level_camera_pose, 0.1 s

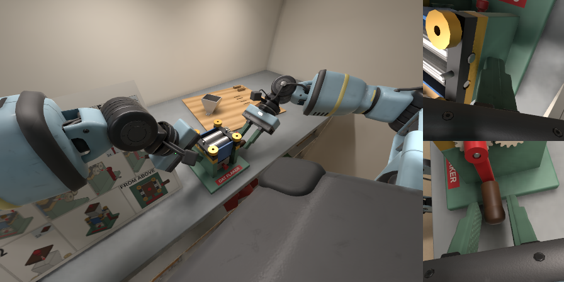R 107 339 346, -59 68 -44, -60 0 80, 31. L -38 309 255, 46 82 34, -65 57 -50, 0. Base. Head -42 44. Camera 385, 0 69 72, 100 0 0
R527585337441568456440500580031 L490577314546582534435557450000 B500500500 E500500

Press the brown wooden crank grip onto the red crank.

R531585340441568456440500580031 L491577314546582534435557450000
